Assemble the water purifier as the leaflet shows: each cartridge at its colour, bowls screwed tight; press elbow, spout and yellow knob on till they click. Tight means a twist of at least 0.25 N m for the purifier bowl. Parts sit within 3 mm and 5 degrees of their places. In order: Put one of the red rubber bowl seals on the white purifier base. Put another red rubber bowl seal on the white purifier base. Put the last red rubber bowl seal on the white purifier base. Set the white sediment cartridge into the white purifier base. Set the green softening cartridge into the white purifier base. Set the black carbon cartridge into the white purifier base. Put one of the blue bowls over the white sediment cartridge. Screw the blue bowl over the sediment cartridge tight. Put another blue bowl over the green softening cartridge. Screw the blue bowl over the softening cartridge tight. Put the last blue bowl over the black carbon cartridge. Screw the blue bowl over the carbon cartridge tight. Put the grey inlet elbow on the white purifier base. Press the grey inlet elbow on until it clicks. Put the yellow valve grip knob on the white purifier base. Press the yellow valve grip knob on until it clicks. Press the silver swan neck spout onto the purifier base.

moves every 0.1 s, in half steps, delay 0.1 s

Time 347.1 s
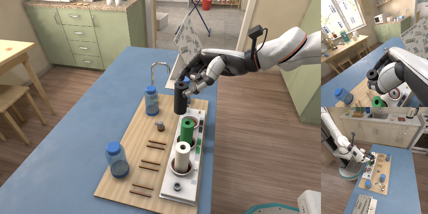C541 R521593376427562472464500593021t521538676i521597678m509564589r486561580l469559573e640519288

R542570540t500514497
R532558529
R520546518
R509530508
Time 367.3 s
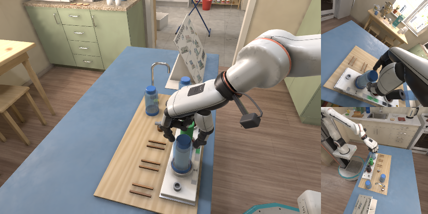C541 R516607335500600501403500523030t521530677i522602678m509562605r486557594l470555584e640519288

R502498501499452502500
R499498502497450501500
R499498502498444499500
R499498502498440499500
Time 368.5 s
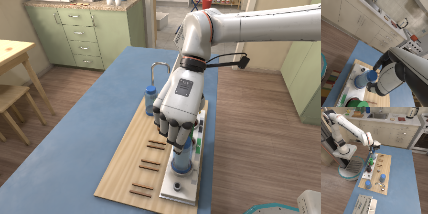C541 R516607335499600501462500408030t521530677i522602678m509562605r486557594l470555584e609527310

hold
Rt500503500i499498500
Rt500506500i499495500
Ri500495500
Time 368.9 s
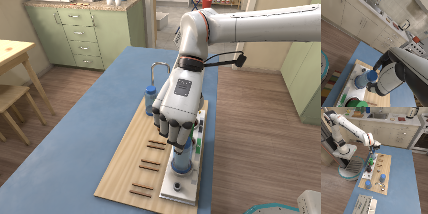C541 R516607335500600500462500407028t521532677i521602678m509562605r486557594l470555584e609527310

Rt500505500i500495500
Rt500505500i500495500
Rt500500499i500495500
Rt500503499i500497499
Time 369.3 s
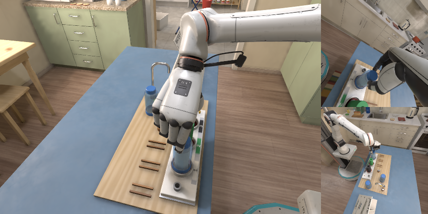C541 R516607335500600500462500407021t521536677i521597679m509562605r486557594l470555584e609527310

Rt501508498i501493498m500500498r500500498l500500498
Rt501513497i501489497m500499495r500500496l501500496
Rt501514497i501488497r500500496
R503496499500504500500m500500495r500500496l501501496
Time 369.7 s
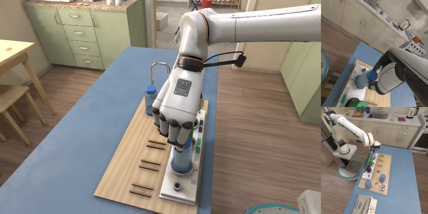C541 R516607335500600500462500407019t521538676i521595678m509561601r486557590l470556581e609527310

R503496499500534500500m500500495r499500496l501501496
R503498499500570500500m500500496r499500496
R503496499501586503500m500500496r500501496l500501497
R503496499501588503500m500500496r500501496l500501497
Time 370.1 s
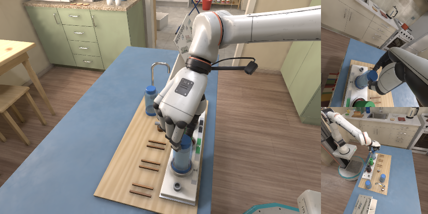C541 R516607335501600499427501432019t520538676i521595678m509561595r486557585l470557576e619523303

R503496499501580503500m500500496r500501496l500501497
R503496499502574504500m500501497
R503496499502566504500m500501497r499502498l500501498
R503496499502560504500
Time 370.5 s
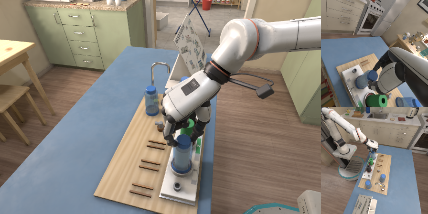C541 R516607335501600498402501482020t520538676i521595678m509562591r486558581l469558573e633520293

R501496498503554502500t503512498m500502498r499502498l500501499
R501496498503548502500
R501496498503548502500
R501496498502546501500
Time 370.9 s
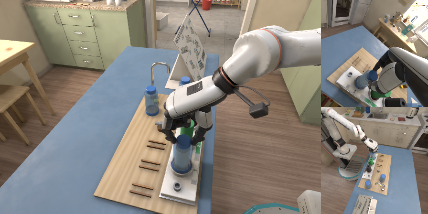C541 R516607335500600499402501521020t520538677i521595678m509564589r485560580l469559572e640519289

R501496498502544501500
R501496498502544501500
R501496498502544501500
R501496498503546499500
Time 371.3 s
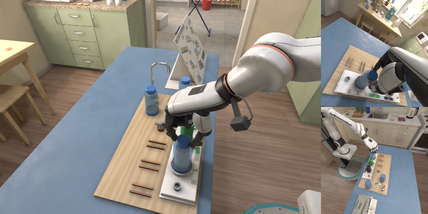C541 R516607335500600499415500552020t520538677i521596678m509564589r485560580l469559572e643519288

R501496498503550499500
R498496499503552499500
R498496499501562498500
R500496500501574498500
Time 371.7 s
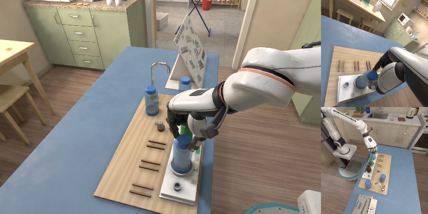C541 R517607335500600499444501583020t521539677i521596678m509564589r485560580l469559572e639519289

R500496500501584498500
R498496499501592498500
R497496501501596498500
R499496502499596497500
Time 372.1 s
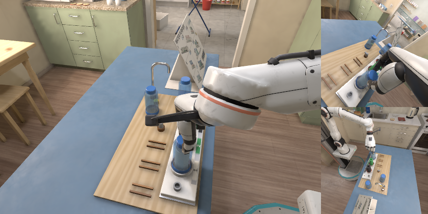C541 R516607335498600500509501600020t521538677i521596678m509564589r485560580l469559572e621521291

R500496500500594496500
R499496502500594496500
R499496502499592497500
R500496500497592498500
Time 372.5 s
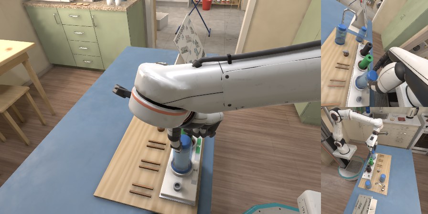C541 R516607335499600501571500570020t521538677i521596678m509564589r485560580l469559572e599529294

R502496501497586498500
R499496502498552499500
hold
R502496501498502499500
